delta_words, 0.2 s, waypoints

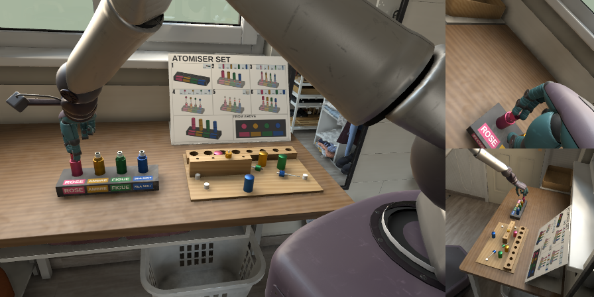R -326 372 635, -4 100 3, -52 -5 85, 26, tips 14 26 124, 24 67 125, 7 68 125, -10 40 66, -21 39 59. Camera 479, 3 47 88, 100 -7 0

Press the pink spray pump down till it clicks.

R right 2 down 19 near 3 tipaway 0 close 1t500500500i500501500m500501500r500500500l500500500
